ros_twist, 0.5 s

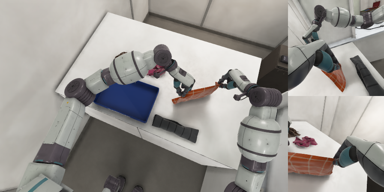R 918 -262 1030, 4 30 -95, 89 42 17, 0, tips 20 50 154, 25 67 156, 8 55 79. L 774 -94 1027, -24 -20 -95, -16 97 -16, 0, tips 21 -46 154, 25 -63 154, 9 -56 79. Base. Camera 404 -83 1847, 30 20 -93, 45 -89 -4

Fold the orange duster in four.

right_twist: {linear: {x: -0.048, y: -0.042, z: -0.063}, angular: {x: -0.09, y: 0.06, z: -0.01}}
right_gripper: {position: 0.000}
right_thumb: {thumb_x: 0.000, thumb_y: 0.000, thumb_z: 0.000}
right_index: {index_x: 0.000, index_y: 0.000, index_z: 0.000}
right_middle: {middle_x: 0.000, middle_y: 0.000, middle_z: 0.000}
left_twist: {linear: {x: -0.050, y: -0.041, z: -0.063}, angular: {x: 0.03, y: 0.07, z: 0.00}}
left_gripper: {position: 0.000}
left_thumb: {thumb_x: 0.000, thumb_y: 0.000, thumb_z: 0.000}
left_index: {index_x: 0.000, index_y: 0.000, index_z: 0.000}
left_middle: {middle_x: 0.000, middle_y: 0.000, middle_z: 0.000}
cmd_vel: {linear: {x: 0.000, y: 0.000}, angular: {z: 0.000}}
